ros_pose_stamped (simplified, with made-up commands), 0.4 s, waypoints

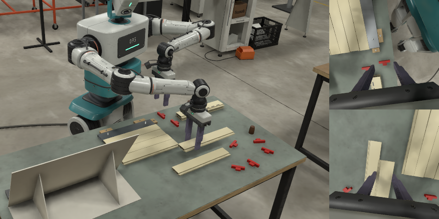R 573 -124 73, 0 -1 -100, -93 37 0, 55. L 289 62 98, 0 0 -100, -92 38 0, 68. Base. Camera 1138 -1344 1006, -44 74 -50, 84 54 8
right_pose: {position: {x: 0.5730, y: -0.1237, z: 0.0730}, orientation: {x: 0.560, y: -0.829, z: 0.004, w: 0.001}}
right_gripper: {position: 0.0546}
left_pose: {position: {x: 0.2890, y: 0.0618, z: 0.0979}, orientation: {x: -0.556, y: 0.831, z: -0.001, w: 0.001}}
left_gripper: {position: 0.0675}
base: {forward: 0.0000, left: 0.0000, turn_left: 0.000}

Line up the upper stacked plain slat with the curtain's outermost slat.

right_pose: {position: {x: 0.5454, y: -0.0437, z: 0.0487}, orientation: {x: 0.556, y: -0.831, z: -0.002, w: 0.000}}
right_gripper: {position: 0.0437}
left_pose: {position: {x: 0.2885, y: 0.0619, z: 0.0975}, orientation: {x: -0.556, y: 0.831, z: -0.001, w: 0.001}}
base: {forward: 0.0001, left: -0.0001, turn_left: 0.000}
